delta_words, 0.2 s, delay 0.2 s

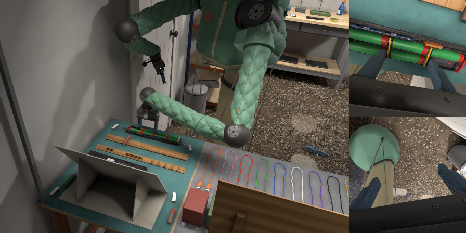R -41 918 1802, 24 96 15, -37 -6 93, 110. L -91 970 1284, 0 100 0, -95 0 31, 80. Base. Camera 1004, 3 57 82, 100 -6 0

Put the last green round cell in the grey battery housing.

R right 0 L left 1 up 14 near 1 cw 1 close 40 B500500500
